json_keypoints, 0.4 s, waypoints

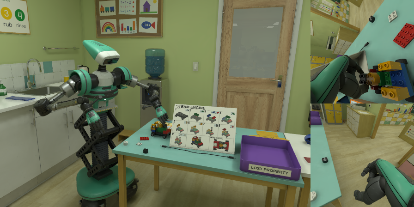R 457 -309 153, 17 38 -91, 90 -43 -1, 27, tips 15 18 124, 15 76 125, 6 44 74, -10 40 66, -22 39 59. L 567 168 91, 33 30 -90, -70 72 -1, 14, tips 14 -27 124, 15 -67 125, 6 -45 63, -10 -43 56, -22 -42 51. Base. Camera 1620 -1143 655, -64 73 -23, 75 66 1
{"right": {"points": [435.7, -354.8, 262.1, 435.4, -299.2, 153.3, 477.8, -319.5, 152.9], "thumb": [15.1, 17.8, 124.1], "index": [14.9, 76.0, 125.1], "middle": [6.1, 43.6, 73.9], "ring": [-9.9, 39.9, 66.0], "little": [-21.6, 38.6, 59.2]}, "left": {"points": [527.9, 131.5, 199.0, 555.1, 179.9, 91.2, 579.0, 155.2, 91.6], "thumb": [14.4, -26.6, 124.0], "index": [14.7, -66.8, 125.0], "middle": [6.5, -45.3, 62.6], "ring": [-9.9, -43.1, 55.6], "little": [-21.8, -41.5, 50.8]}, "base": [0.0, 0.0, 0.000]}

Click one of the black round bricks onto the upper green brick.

{"right": {"points": [436.1, -355.0, 261.8, 435.7, -299.3, 153.0, 478.2, -319.7, 152.6], "thumb": [15.2, 17.7, 124.2], "index": [14.9, 75.2, 125.0], "ring": [-10.0, 39.9, 66.1], "little": [-21.1, 38.4, 59.0]}, "left": {"points": [527.1, 131.0, 186.6, 558.9, 174.4, 78.8, 573.2, 159.7, 79.1], "thumb": [17.2, -53.0, 115.2], "index": [19.3, -41.7, 115.8], "middle": [6.5, -45.0, 63.0], "ring": [-9.9, -42.6, 55.7], "little": [-21.5, -41.5, 50.8]}}
